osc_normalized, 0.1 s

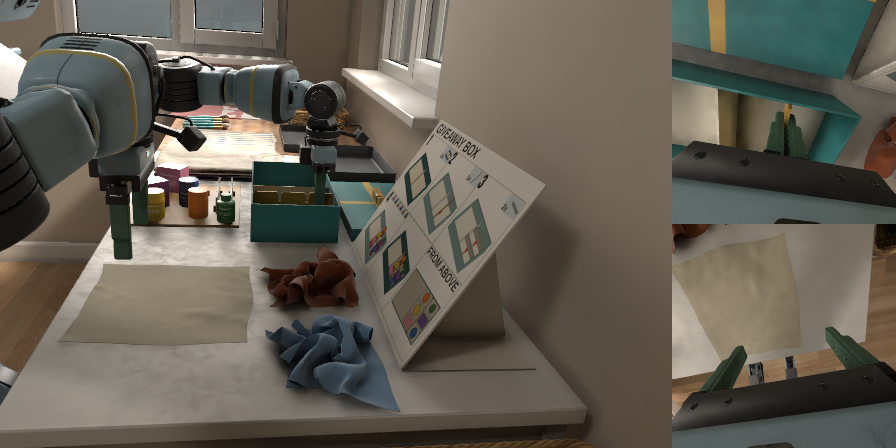R 402 -158 150, 0 0 -100, 0 -100 0, 110. L 700 245 67, 0 0 -100, -2 -100 0, 3. Base. Camera 552 -887 444, 15 92 -35, 99 -14 7

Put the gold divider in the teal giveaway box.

[0.000, 0.000, 0.000, 0.000, 0.000, 0.000, -1.00, 0.001, 0.004, -0.008, 0.000, 0.000, 0.000, 0.99, 0.000, 0.000, 0.000]
